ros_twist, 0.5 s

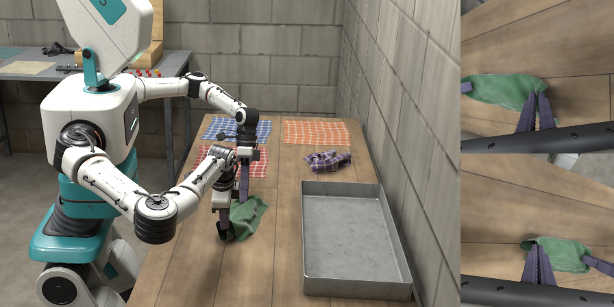R 406 -94 56, 3 34 -94, 9 94 34, 2. L 463 93 31, -4 -38 -93, 8 92 -38, 7. Base. Camera 432 -1441 876, -1 91 -41, 100 1 0

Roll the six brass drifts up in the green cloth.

right_twist: {linear: {x: 0.012, y: -0.001, z: 0.029}, angular: {x: 0.00, y: 0.00, z: 0.00}}
right_gripper: {position: 0.001}
left_twist: {linear: {x: 0.005, y: 0.004, z: 0.042}, angular: {x: 0.00, y: 0.00, z: 0.00}}
left_gripper: {position: 0.006}
cmd_vel: {linear: {x: 0.000, y: 0.000}, angular: {z: 0.000}}
